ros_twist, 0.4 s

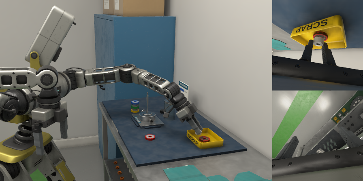R 339 -319 1036, 0 0 -100, 0 100 0, 110. L 712 198 925, 62 -2 -78, 4 100 1, 24. Base. Camera 874 -999 1440, -34 90 -28, 93 36 0

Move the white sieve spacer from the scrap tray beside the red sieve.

right_twist: {linear: {x: 0.000, y: 0.000, z: 0.000}, angular: {x: 0.00, y: 0.00, z: 0.00}}
right_gripper: {position: 0.110}
left_twist: {linear: {x: -0.212, y: -0.055, z: -0.002}, angular: {x: -0.02, y: 0.01, z: -0.13}}
left_gripper: {position: 0.001}
cmd_vel: {linear: {x: 0.000, y: 0.000}, angular: {z: 0.000}}
